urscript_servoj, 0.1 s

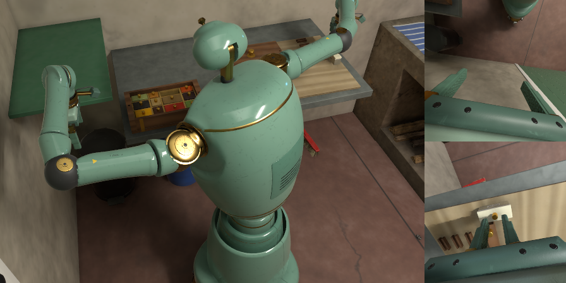R joints 99 114 -85 51 128 -112 -80, 118 -808 91, 0 0 -100, -81 59 0, 27. L joints 137 68 -100 110 -120 133 -135, 454 348 229, 0 0 -100, -76 65 0, 110. Torso joints 203. Base. Camera -466 773 1124, 45 -53 -72, -77 -63 -2
servoj([1.7345, 1.9856, -1.4866, 0.8878, 2.2364, -1.9477, -1.3984]) # right
rq_move(193) # right
servoj([2.3955, 1.1791, -1.7412, 1.9202, -2.0952, 2.3170, -2.3591]) # left
rq_move(0) # left
set_torso([0.203])
set_base([0.000, 0.000, 0.0000])

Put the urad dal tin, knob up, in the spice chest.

servoj([1.7479, 1.9839, -1.5188, 0.8867, 2.2313, -1.9212, -1.4037]) # right
set_base([0.000, 0.000, -0.0002])
